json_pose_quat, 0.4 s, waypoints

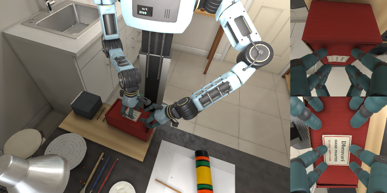R 392 -34 132, 2 0 -100, 98 -20 2, 38, tips 18 -27 131, 19 27 131, -19 29 131, -19 -30 131. L 405 46 127, -11 -70 -71, 98 -17 1, 42, tips 19 30 131, 19 -28 131, -19 -28 131, -19 28 131. Base. Camera 827 102 785, -64 -11 -76, -21 98 4
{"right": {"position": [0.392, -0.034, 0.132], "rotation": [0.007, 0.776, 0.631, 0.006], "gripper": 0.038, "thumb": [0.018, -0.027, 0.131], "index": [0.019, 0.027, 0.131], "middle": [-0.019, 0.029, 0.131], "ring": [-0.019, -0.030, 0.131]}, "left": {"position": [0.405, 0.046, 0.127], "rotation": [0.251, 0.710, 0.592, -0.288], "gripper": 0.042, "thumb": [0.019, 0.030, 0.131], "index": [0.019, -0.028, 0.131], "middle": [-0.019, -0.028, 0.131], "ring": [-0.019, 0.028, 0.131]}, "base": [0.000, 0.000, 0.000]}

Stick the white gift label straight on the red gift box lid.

{"right": {"position": [0.394, -0.034, 0.131], "rotation": [0.013, 0.776, 0.631, 0.010], "gripper": 0.036, "thumb": [0.018, -0.026, 0.131], "index": [0.019, 0.026, 0.131], "middle": [-0.019, 0.027, 0.131], "ring": [-0.019, -0.026, 0.131]}, "left": {"position": [0.405, 0.046, 0.122], "rotation": [0.245, 0.708, 0.594, -0.293], "gripper": 0.046, "thumb": [0.020, 0.035, 0.132]}}
